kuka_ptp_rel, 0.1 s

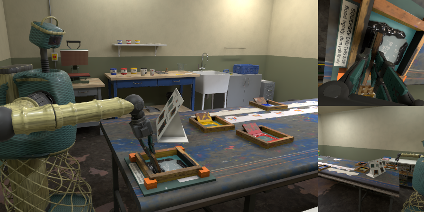R joints 126 74 59 115 95 72 -73, 686 -420 122, 28 11 -95, 88 36 30, 12. Torso joints 508. Base. Camera 734 -1429 597, -1 97 -26, 100 1 1

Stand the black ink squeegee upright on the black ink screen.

PTP_REL {A1 -0.43, A2 -1.55, A3 0.35, A4 -1.30, A5 1.45, A6 2.29, A7 -0.12}
GRIP(0.2)
